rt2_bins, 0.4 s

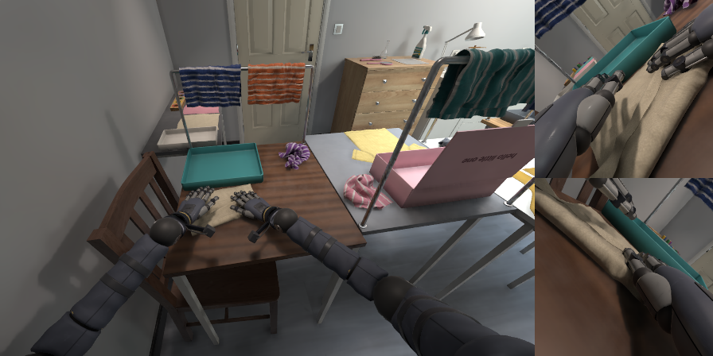R 650 -22 739, 33 22 -92, 78 49 40, 30, tips 56 104 74, 27 144 96, 4 153 102, -18 145 98, -40 123 85. L 649 131 779, 37 -10 -93, -89 24 -38, 29, tips 56 -104 74, 27 -143 96, 4 -153 102, -18 -145 97, -40 -123 85. Base. Head -9 40. Camera 134 -13 1360, 76 -12 -64, -16 -99 0

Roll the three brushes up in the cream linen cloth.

0 123 128 128 128 128 128 173 128 128 128 128 128 128 128 128 128 128 128 128 128 128 128 127 128 130 128 128 128 177 128 128 128 128 128 128 128 128 128 128 128 128 128 128 128 128 128 128 128 128
